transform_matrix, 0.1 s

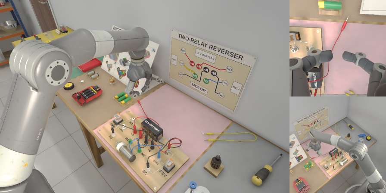R 687 132 964, 3 1 -100, 100 -5 3, 19, tips 0 -23 158, 30 125 157, 0 20 160, -30 125 157. Base. Camera 212 -388 1553, 52 54 -66, 70 -72 -3
matrix: 0.046 0.999 0.029 0.687 0.999 -0.046 0.009 0.132 0.011 0.029 -1.000 0.964; gripper: 0.019; thumb: 0.000 -0.023 0.158; index: 0.030 0.125 0.157; middle: 0.000 0.020 0.160; ring: -0.030 0.125 0.157
base: 0.000 0.000 0.000

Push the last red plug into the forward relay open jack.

matrix: 0.072 0.996 0.044 0.692 0.997 -0.072 0.000 0.138 0.003 0.044 -0.999 0.966; thumb: 0.000 -0.022 0.158; ring: -0.030 0.124 0.157
